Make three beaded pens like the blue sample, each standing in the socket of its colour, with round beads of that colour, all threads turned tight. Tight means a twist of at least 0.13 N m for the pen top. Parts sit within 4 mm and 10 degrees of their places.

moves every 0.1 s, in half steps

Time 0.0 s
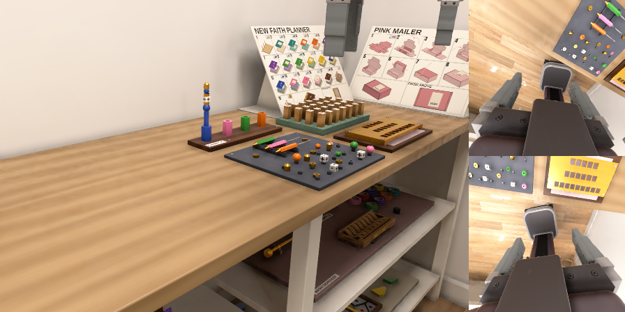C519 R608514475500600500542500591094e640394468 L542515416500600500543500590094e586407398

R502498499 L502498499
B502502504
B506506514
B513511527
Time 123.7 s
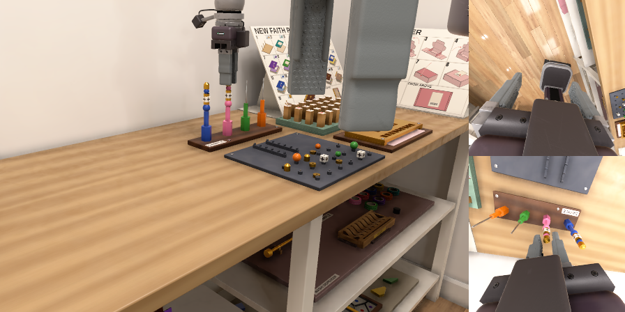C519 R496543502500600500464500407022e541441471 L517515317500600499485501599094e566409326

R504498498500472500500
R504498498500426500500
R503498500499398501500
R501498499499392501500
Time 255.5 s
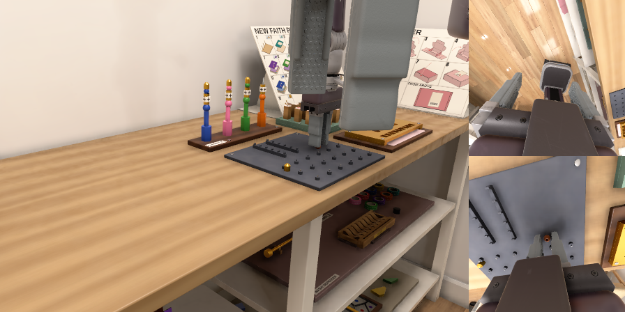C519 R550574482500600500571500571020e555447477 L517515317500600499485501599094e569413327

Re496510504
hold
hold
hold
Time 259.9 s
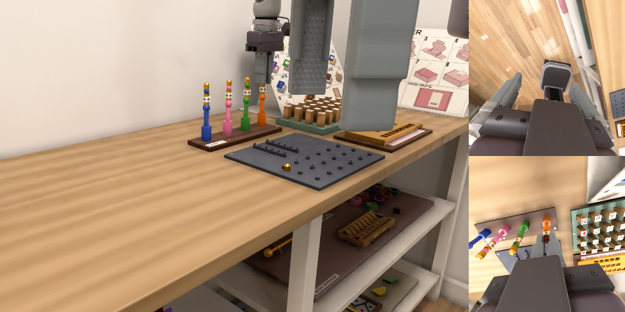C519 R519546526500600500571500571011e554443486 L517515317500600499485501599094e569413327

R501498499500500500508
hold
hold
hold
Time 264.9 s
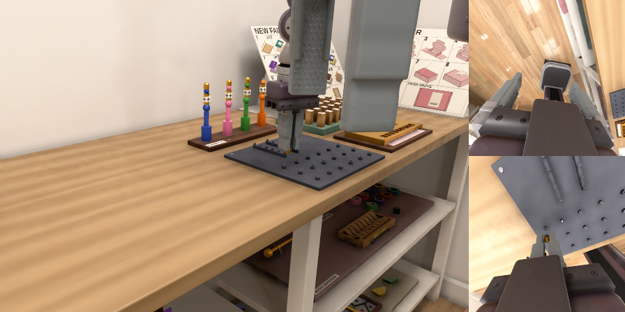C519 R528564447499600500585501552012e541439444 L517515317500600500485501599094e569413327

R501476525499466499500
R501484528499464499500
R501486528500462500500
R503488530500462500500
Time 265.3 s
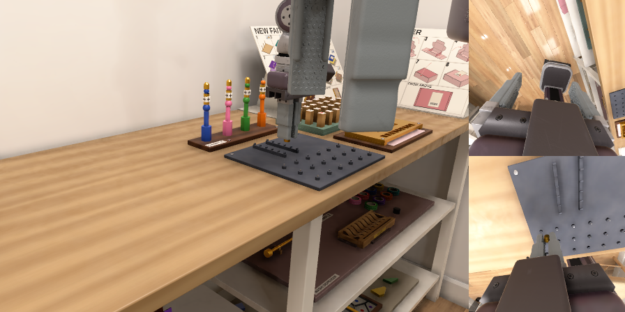C519 R528561453500600499567501574012e544435448 L517515317500600499485501599094e569413327

R503488530500462500500
R503488530501462501500
R502486531501462501500
R502486531500462500500
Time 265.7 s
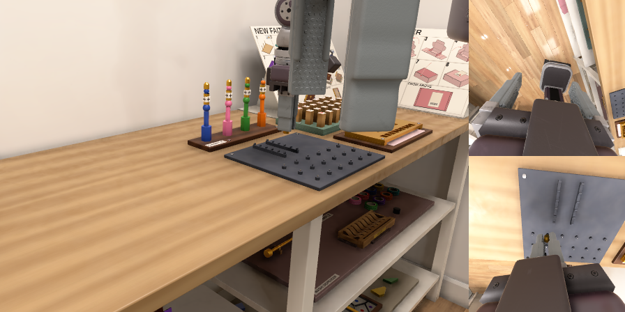C519 R528559459499600499547501588012e546434452 L517515317500600499485501599094e569413327

R502486531500462500500
R503488530500462500500
R503488530501462499500
R503488530501464499500
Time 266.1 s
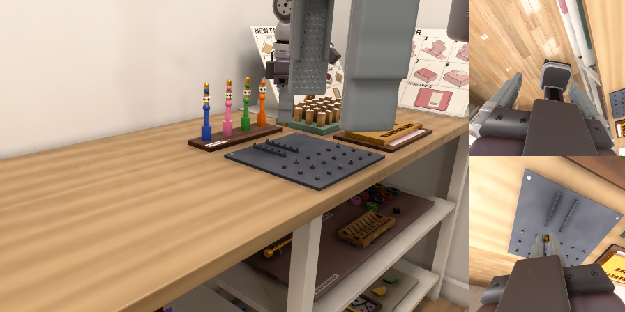C519 R528556467500600499516501599012e549432456 L517515317500600499485501599094e569413327

R503486530500462500500
R503486530501462501500
R502486531501462501500
R502486531500462500500
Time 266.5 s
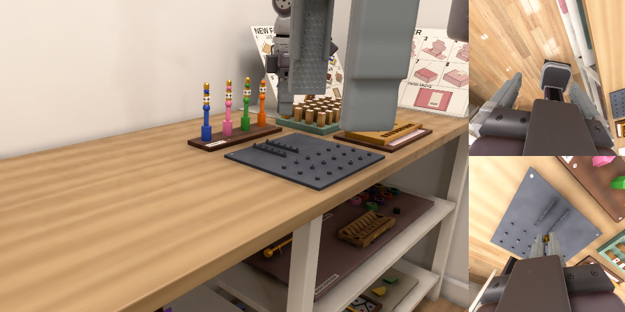C519 R528553473500600499487501599012e551431460 L517515317500600499485501599094e569413327

R503488530500462500500
R503488530500464500500
R502486531500462500500
R502486531500462500500
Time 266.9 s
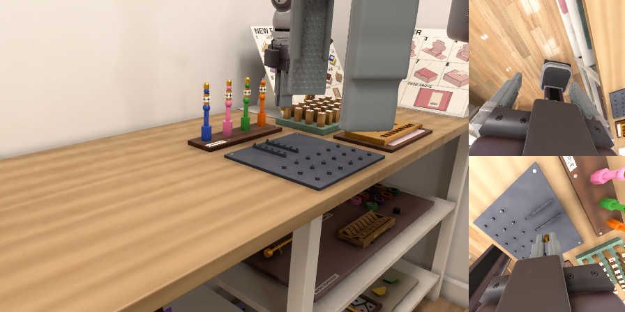C519 R528551480500600499460501591012e553430464 L517515317500600499485501599094e569413327

R503488527501462501500
R503486530501462501500
R502486531501462499500
R502486531501462499500
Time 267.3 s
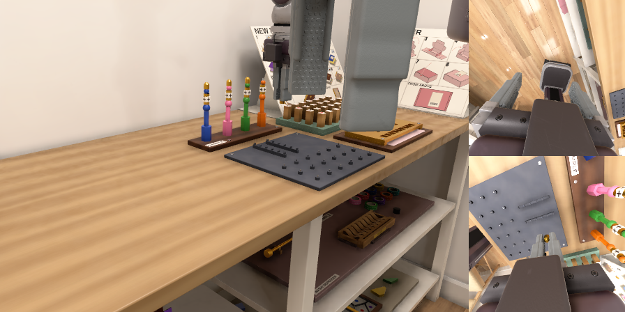C519 R528548487501600499435501576012e554429467 L517515317500600499485501599094e569413327

R503488530500464500500
R503486530500464500500
R503486530501462501500
R501486528501462501500
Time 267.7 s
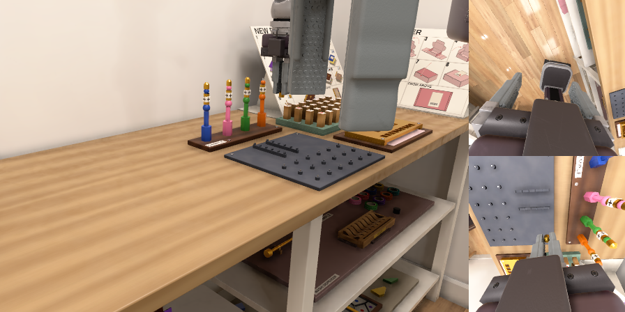C519 R528546494500600499416501555012e556429470 L517515317500600499485501599094e569413327

R503486530500462500500
R503486530500462500500
R503488530500462500500
R502486531501462501500
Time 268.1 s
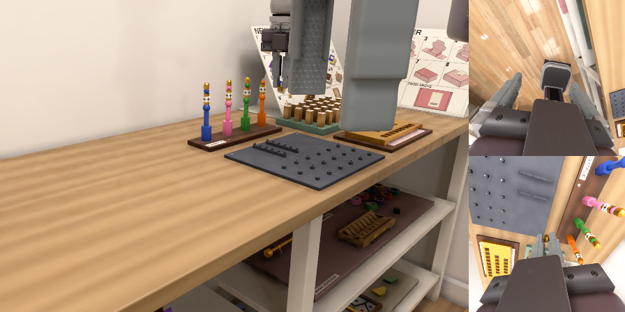C519 R528544500501600499405501532012e557429473 L517515317500600499485501599094e569413327

R501486528501464501500
R501486528500464500500
R503486530500462500500
R503486530500462500500
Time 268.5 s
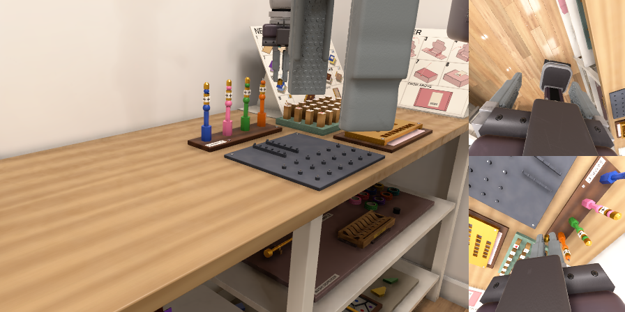C519 R528541507501600499400501501012e559429475 L517515317500600499485501599094e569413327

R501486528500462500500
R500486527501462499500
R499488528501462501500
R497488527501464501500
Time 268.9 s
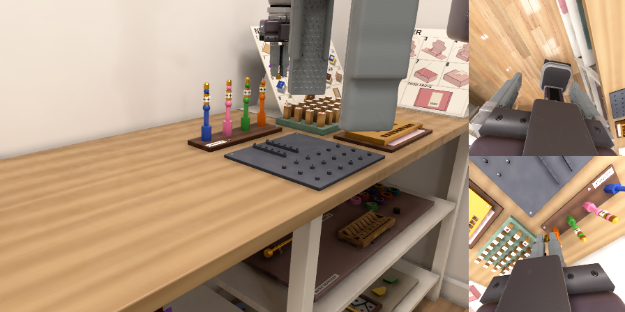C519 R528539514501600500404501472012e559430478 L517515317500600499485501599094e569413327

R493486531501464501500
R484484539500472500500
R474484547500484500500
R482488532500492500500
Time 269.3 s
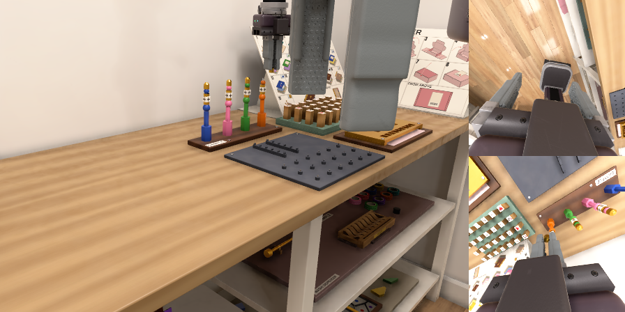C519 R524536522501600500410501456012e558434481 L517515317500600499485501599094e569413327

R496494510501498501500
hold
hold
hold
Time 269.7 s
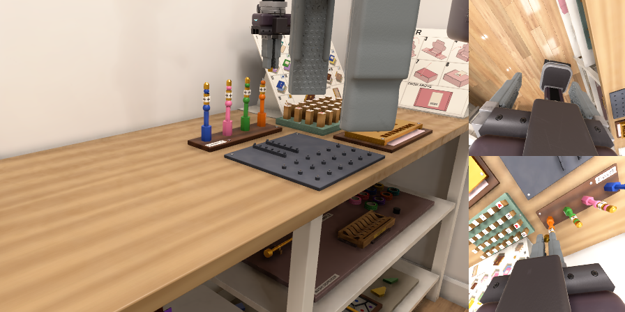C519 R523535523501600500411501455012e558434482 L517515317500600499485501599094e569413327

hold
R489496512
R480492519
R485494513
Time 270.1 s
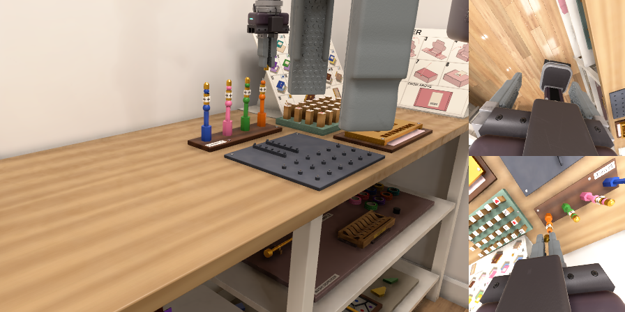C519 R520535526501600500410501455012e557436483 L517515317500600499485501599094e569413327

R496496504
hold
hold
hold
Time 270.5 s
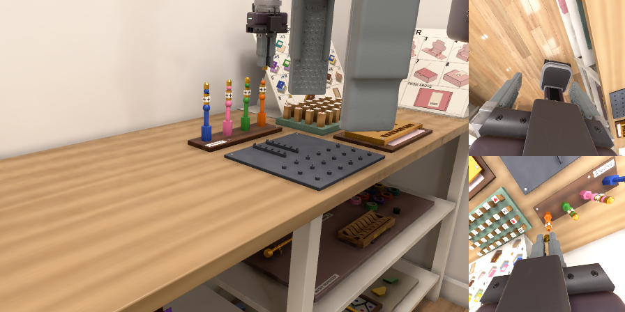C519 R520535526501600500410501455012e557437483 L517515317500600499485501599094e569413327

R500508497
R496520496
R496520496
R498514496
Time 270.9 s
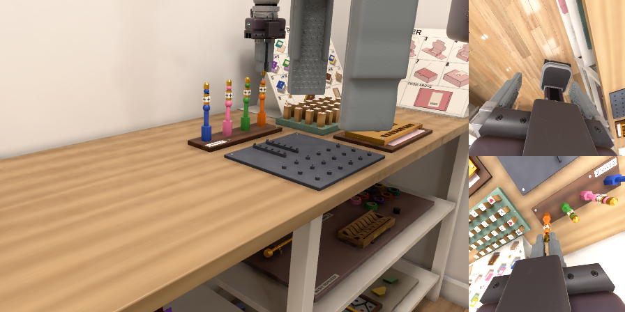C519 R519539526501600500410501455012e556439483 L517515317500600499485501599094e569413327

R501512496
R503510497
R504508498
R506506500
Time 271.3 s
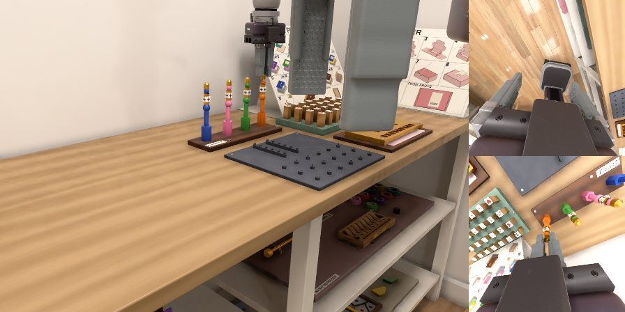C519 R519541526501600500410501455012e556441484 L517515317500600499485501599094e569413327

R504504498
hold
hold
R501500499500546500500
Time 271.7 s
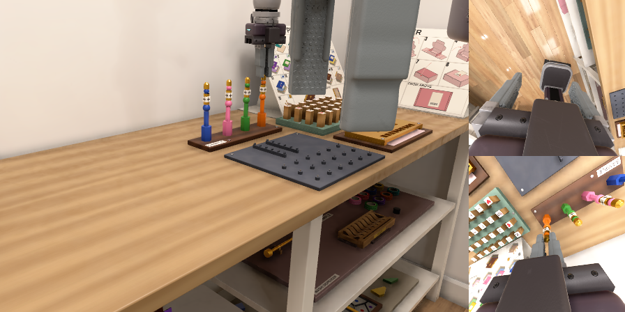C519 R519541526500600500409501459012e556441484 L517515317500600499485501599094e569413327

R501500499500592500500
R504500498500608500500
R504500498500610500500
R503500497500612500500
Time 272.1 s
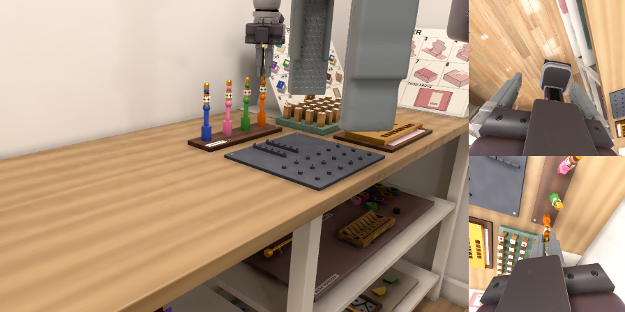C519 R519541526500600500407500537012e556442484 L517515317500600499485501599094e569413327

R503500497500612500500
R503500497500610500500
R503500497500612500500
R501500499500612500500
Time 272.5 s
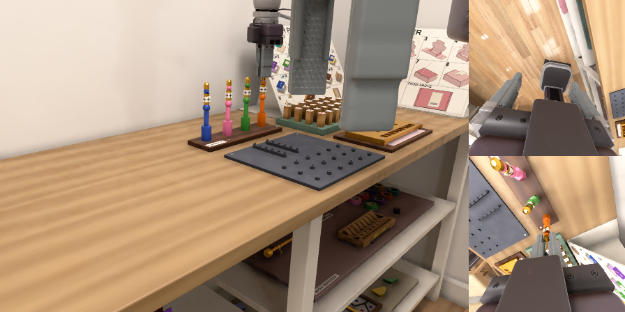C519 R519542526500600500464500593012e556441484 L517515317500600499485501599094e569413327

R501500499500612500500
R503500497500612500500
R503500497501612501500
R503500497501612501500
